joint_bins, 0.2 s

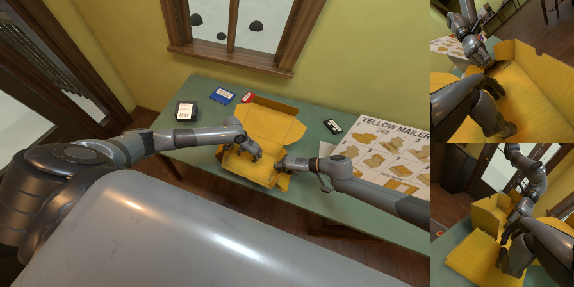R joints 46 69 -95 89 -20 34 59, 437 -184 36, 1 20 -98, 7 98 20, 0, tips 19 37 103, 25 57 104, 6 44 69, -13 40 61. L joints 31 32 -59 95 65 -52 -39, 459 -19 18, 1 -1 -100, 0 100 -1, 63, tips 18 -4 123, 27 -82 124, 6 -84 124, -16 -87 121. Torso joints 737. Base. Head 21 60. Camera 107 24 695, 47 18 -87, 36 -93 0

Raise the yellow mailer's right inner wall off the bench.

137 138 122 136 120 126 139 32 126 117 132 129 136 132 128 128 134 128 128 134 128 128 128 128 128 128 128 164 128 128 128 128 128 128 128 128 128 128 128 128 128 128 128 128 128 128
